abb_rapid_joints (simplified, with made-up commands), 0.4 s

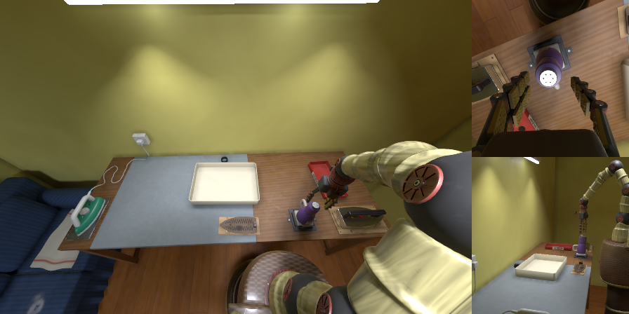R joints 27 -7 31 115 0 40 167, 394 -182 255, 0 0 -100, 23 97 0, 70. Torso joints 281. Base. Camera 51 194 969, 64 3 -76, 5 -100 0
MoveAbsJ [26.6,-6.9,31.4,115.1,-0.2,40.2,166.9], v10, fine, tool0;
g_MoveTo 70.0;
Set_torso [281.0];
Set_base [0.0,0.0,0.0];

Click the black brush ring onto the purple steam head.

MoveAbsJ [16.2,-4.2,30.5,111.7,-2.2,42.2,162.0], v200, fine, tool0;
Set_base [0.0,-0.2,0.0];
